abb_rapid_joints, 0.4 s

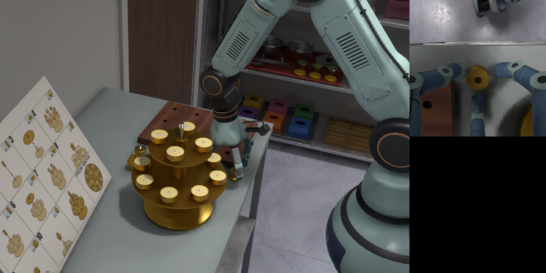R joints 28 27 121 1 38 -73, 290 -183 32, -22 6 -97, 71 69 -12, 47, tips 0 -31 146, 27 16 146, -27 16 146. Torso joints 279. Base. Camera 394 942 901, -2 -82 -57, -100 -2 6
MoveAbsJ [28.3,27.2,121.1,1.0,38.0,-72.8], vmax, fine, tool0;
g_MoveTo 46.5;
Set_thumb [0.0,-31.0,146.0];
Set_index [27.4,15.8,146.1];
Set_middle [-27.1,15.5,146.3];
Set_torso [279.0];
Set_base [0.0,0.0,0.0];

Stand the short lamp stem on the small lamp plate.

MoveAbsJ [28.3,28.6,121.2,1.0,36.4,-72.8], vmax, fine, tool0;
g_MoveTo 35.1;
Set_thumb [0.0,-25.5,146.0];
Set_index [22.5,12.7,146.1];
Set_middle [-20.7,12.3,146.3];
